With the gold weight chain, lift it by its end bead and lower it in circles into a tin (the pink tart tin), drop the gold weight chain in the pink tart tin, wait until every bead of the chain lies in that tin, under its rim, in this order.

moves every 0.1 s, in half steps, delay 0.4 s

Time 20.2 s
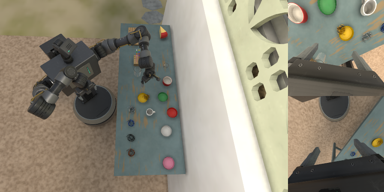C567 R422775370500600500572500569110e383708321 L533799410500600500428500431110e518726469

hold
B505500497
B517500489
B531499478
L505506489 B543499469
B552498465
R500502493 B555498464
L500498497 B550499467
B540499473
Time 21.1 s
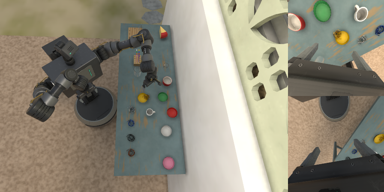C567 R426775359500600499576500565110e384708312 L539799392500600499424500435110e528726451

B527499480
B513500491
R497498508 L496496509 B503500503
B499500513
R501498506 B499500522
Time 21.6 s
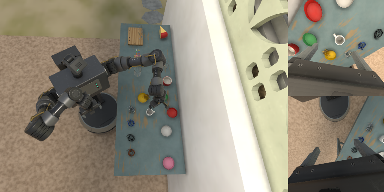C567 R433776335500600500583500556110e386708295 L549800355500600500417500444110e543726419

L503502502 B500500530
B500500539
B500500548
B500500554
R499498504 L499498504 B500500561
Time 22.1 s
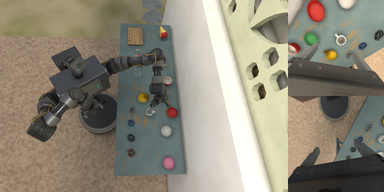C567 R437775336500600500580500560110e393708292 L552799363500600500420500440110e544726423

R500500503 B500500567
R502500501 B500500571
L499500502 B500500575
B500500578
B500500580
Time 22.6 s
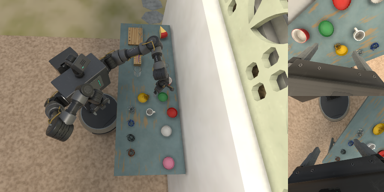C567 R450775345500600500567500574110e412708293 L557799393500600500433500426110e539726447

B500500579
B500500581
B500500578
B500500574
B500500571
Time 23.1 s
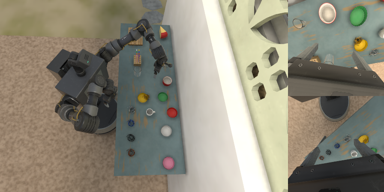C567 R467775364500600500540500592110e450708304 L553800445500600500461500408110e516726493

B500500567
B500500561
B500500556
L501500498 B500500548
B500500540
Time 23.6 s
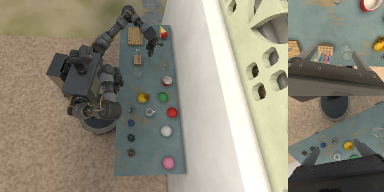C567 R476775383500600500515500599110e472708319 L538800483500600500486500401110e493726518

R500500497 B500500532
L501498496 B500500523
B500500514
R500500497 L502498497
hold
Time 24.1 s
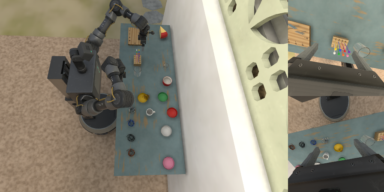C567 R478775399500600500495500600110e490708337 L520800509500600500505500400110e466726536

L501500498
hold
hold
R500500500500502500489
R508506499500508500500
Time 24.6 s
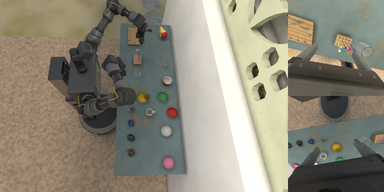C567 R479775400500600500492500600110e492708339 L518799511500600500508500400110e463726537

R521512498500516500479e499500492
R540524496500532500500e495496487
R556536493500548500485e494496484
R569548493500562500500e498496486
R575554495501570498490e496496492
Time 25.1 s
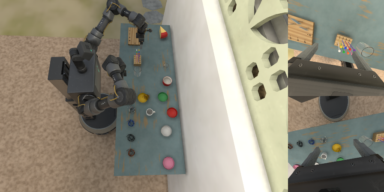C567 R480776400500600500496500600100e492708339 L518799511500600500508500400110e463726537

R573558493501572498500e500500500
R571560494501574498489e515518503
R566562493501574498500
R561564494500574500490
R555566495500574500500
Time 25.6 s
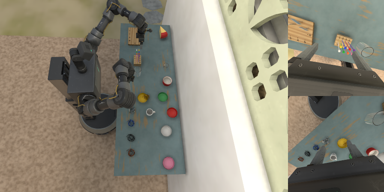C567 R497789398500600500550501587068e491708336 L518800511500600500508500400110e463726537

R550566496501574498489
R545568495501574498500
R540570496500574500490
R534570497500574500500
R531572498498574499489
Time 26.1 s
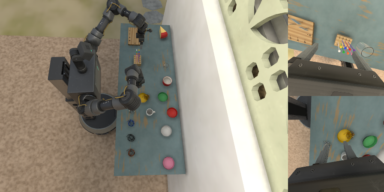C567 R513805397500600500593501538035e501720338 L518800511500600500508500400110e463726537

R526572499500574497500e526554509
R520574500501572498500e524554505
R514570498501568498500
R510566497500562500500
R507556497500552500500
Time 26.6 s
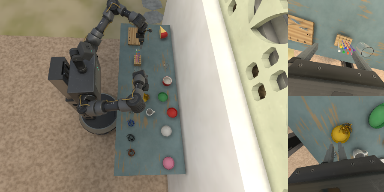C567 R521822396499600500598501478014e508732338 L518799511500600500508500400110e463726537

R503544500500542500500
R500528500500528500500
R500516500500516500500
R500508500500508500500
hold
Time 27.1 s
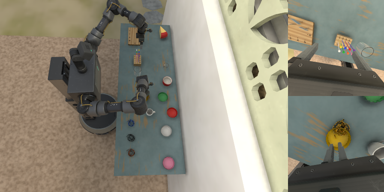C567 R524839395499600500572501431014e513746339 L518800511500600500508500400110e463726537

hold
hold
R497516500500500497500
R496534499
R496544499
R498540499500498500500
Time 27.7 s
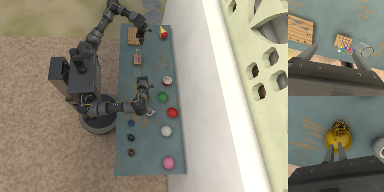C567 R524842395499600500564500423014e514750340 L518799511500600500508500400110e463726537

R498532499
R498522499
R500512500
R500508500
hold
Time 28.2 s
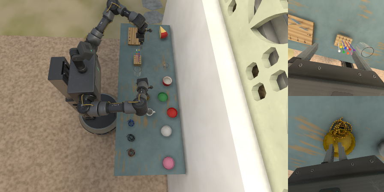C567 R524850395500600500564500423014e516756341 L518800511500600500508500400110e463726537

R500504500500500500496
hold
R500504500500500500497
hold
R500504497500500500497
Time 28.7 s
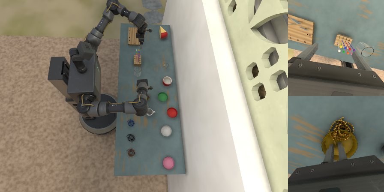C567 R524853395500600500564500423014e516758341 L518799511500600500508500400110e463726537

hold
hold
hold
R501500498
R500496500500500500505
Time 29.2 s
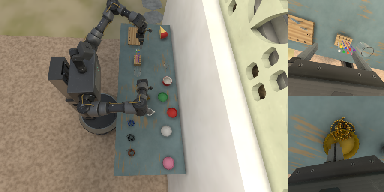C567 R524853395500600500564500423003e516758341 L518799511500600500508500400110e463726537

R503486502
R504478505
R506476509
R509476511
R512476514
R512478514
R511480515
R512478514
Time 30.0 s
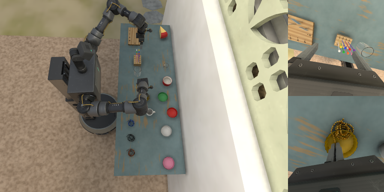C567 R525849397500600500564500423003e515755342 L518799511500600500508500400110e463726537

R511476513
R509476511
R506478509
R507478507
R504482505
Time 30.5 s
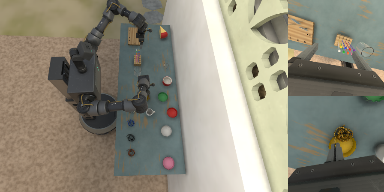C567 R528844400500600500564500423003e515752345 L518799511500600500508500400110e463726537

R500486503
hold
hold
hold
hold
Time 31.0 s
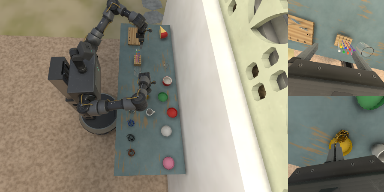C567 R529838402500600500564500423003e514748347 L518799511500600500508500400110e463726537

R502496497
R506492495
R509488491501498498500
R510484490502496497500
R510480490502496494500
R510478493502496494500e493478485
R507478493502496494500e493478485
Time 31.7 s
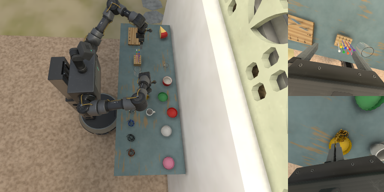C567 R530836402500600500564500423003e514747346 L518799511500600500508500400110e463726537

R507478493503496495500e494482484
R506476495503496495500
R506476495503496495500
R505476496502496494500
R503476495502496494500
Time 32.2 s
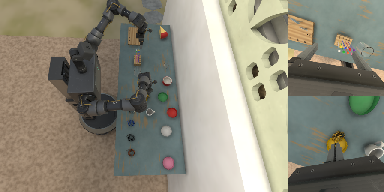C567 R532832400505600502567498426003e512743343 L518800511500600500508500400110e463726537

R502476497502496494500
R502476497502494494500
R502476497502494494500
R502476497502496494500
R503476500505496493500
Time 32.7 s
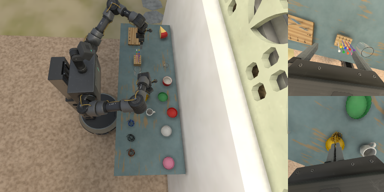C567 R534825398510599504569496428003e511739339 L518799511500600500508500400110e463726537

R503476500505496493500
R501476498502496494500
R500476497502496494500
R500476500502494494500
R500474500502494494500
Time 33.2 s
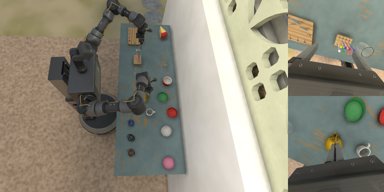C567 R535819398515599507572494431003e509735336 L518800511500600500508500400110e463726537

R501474498502496494500
R501476498502496494500
R500476500502496494500
R500474500502496494500
R501474498503496492500
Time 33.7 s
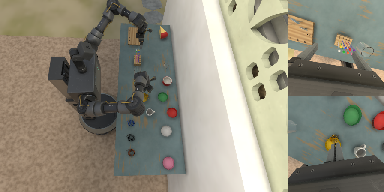C567 R535813398520597510575491434003e507731333 L518799511500600500508500400110e463726537

R501476498503496492500
R500476500502494494500
R500476500502494494500
R500480500501496496500
R500486500501498496500
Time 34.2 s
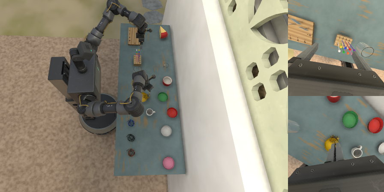C567 R535807397526596512576488437003e505728330 L518800511500600500508500400110e463726537

R500492500
hold
hold
hold
hold
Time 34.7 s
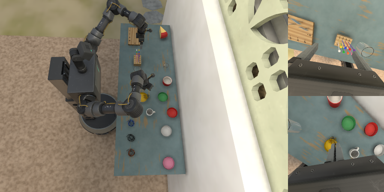C567 R535801397530594515578485440003e503725328 L518799511500600500508500400110e463726537

hold
hold
hold
hold
hold
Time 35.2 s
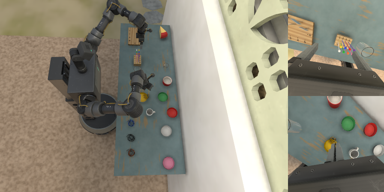C567 R535801397530594515578485440003e503725328 L518799511500600500508500400110e463726537

hold
hold
hold
hold
hold
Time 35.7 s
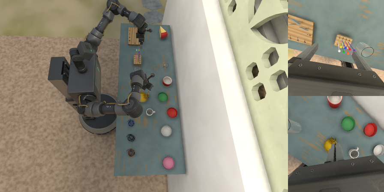C567 R535801397530594515578485440003e503725328 L518799511500600500508500400110e463726537

hold
hold
hold
hold
hold
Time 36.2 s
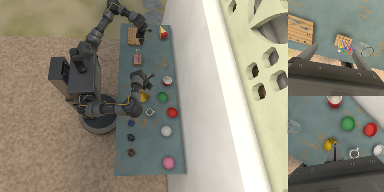C567 R535801397530594515578485440003e503725328 L518799511500600500508500400110e463726537

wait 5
R500494500
R501490498501498498500
R500484497501496496500
R500478497502496494500e487482493
R498476499502496494500
R498476499502496494500
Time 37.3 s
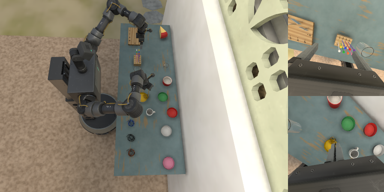C567 R535800397530594515578484440003e502724328 L518800511500600500508500400110e463726537

R498476499500496493500
R501476498500496493500
R501476498502496494500
R500476500502496494500
R500474500502496494500
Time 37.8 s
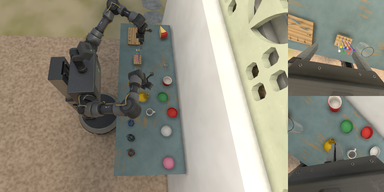C567 R535794397535592517580481443003e500720326 L518799511500600500508500400110e463726537

R500476497500496493500
R500476497500496493500
R500476500500496493500
R500476500502496494500
R500476500502496494500
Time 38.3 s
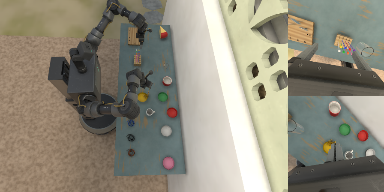C567 R535789397539590520580477445003e498718324 L518799511500600500508500400110e463726537

R500474500502496494500
R500474500500496493500
R500476500500496493500
R500476500500496493500
R501476498503496492500
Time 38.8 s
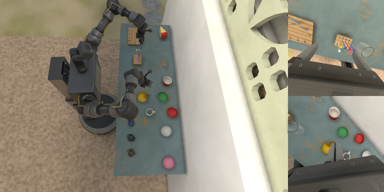C567 R535783397544587522581473448003e495715322 L518800511500600500508500400110e463726537

R501476498503496492500
R500476500500496493500
R500476500500496493500
R499476502500496493500
R500476500500496493500
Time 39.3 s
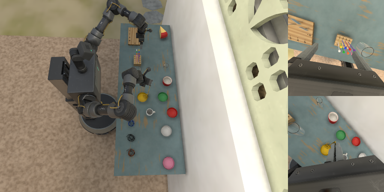C567 R536776396549584524581468450003e493713320 L518800511500600500508500400110e463726537

R501474498500496493500
R501476498500496493500
R500476500502496494500e485486494
R500474500500496493500e485486494
R500474500500496493500
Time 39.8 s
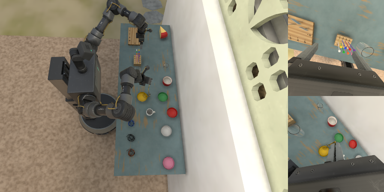C567 R536770397553581526580463453003e490711319 L518800511500600500508500400110e463726537

R500476500500498493500
R500480500502498494500
R500486500501498496500
hold
R500498500
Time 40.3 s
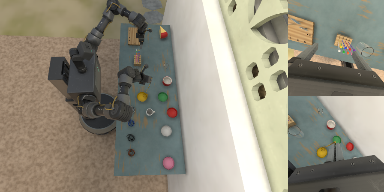C567 R536763396557577528579457456003e486708317 L518799511500600500508500400110e463726537

hold
hold
hold
hold
hold
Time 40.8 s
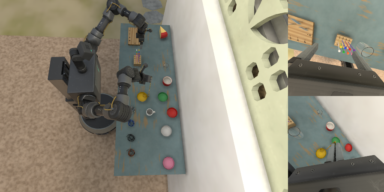C567 R536761396558576529579456456003e486707316 L518799511500600500508500400110e463726537

hold
hold
hold
hold
hold
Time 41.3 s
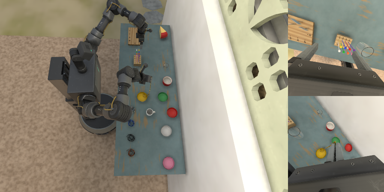C567 R536761396558576529579456456003e486707316 L518799511500600500508500400110e463726537

hold
hold
hold
hold
hold
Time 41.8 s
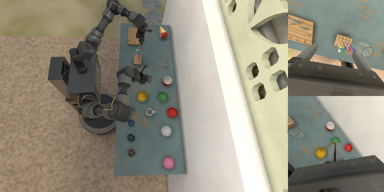C567 R536761396558576529579456456003e486707316 L518799511500600500508500400110e463726537

hold
hold
hold
hold
hold
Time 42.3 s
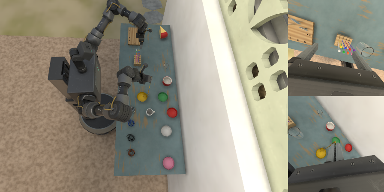C567 R536761396558576529579456456003e486707316 L518799511500600500508500400110e463726537

hold
hold
hold
hold
hold
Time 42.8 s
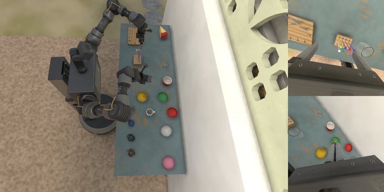C567 R536761396558576529579456456003e486707316 L518799511500600500508500400110e463726537

hold
hold
hold
hold
hold
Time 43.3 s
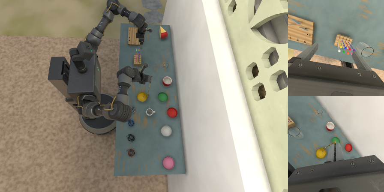C567 R536761396558576529579456456003e486707316 L518799511500600500508500400110e463726537

hold
hold
hold
hold
hold
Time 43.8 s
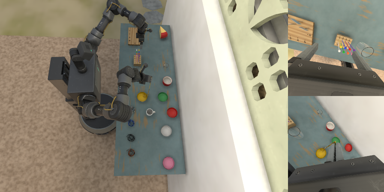C567 R536761396558576529579456456003e486707316 L518799511500600500508500400110e463726537

hold
hold
hold
hold
hold
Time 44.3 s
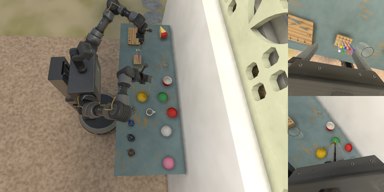C567 R536761396558576529579456456003e486707316 L518799511500600500508500400110e463726537

hold
hold
hold
hold
hold
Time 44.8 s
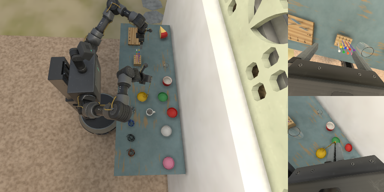C567 R536761396558576529579456456003e486707316 L518799511500600500508500400110e463726537

R500498500
R500494500500498497500
R500488500
R500482500501498496500
R501478498500498493500
